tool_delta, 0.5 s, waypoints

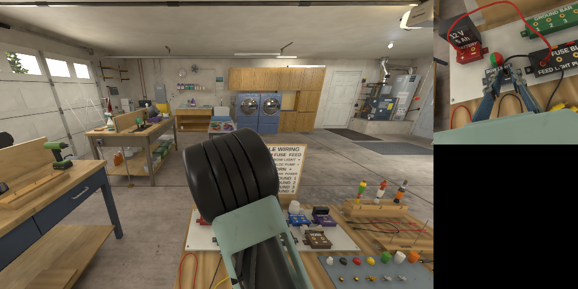R 63 616 516, 1 79 61, 100 0 -2, 26. Base. Camera 683, 0 34 94, 100 0 0

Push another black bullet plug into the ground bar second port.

R507501465500491500504 B500500500
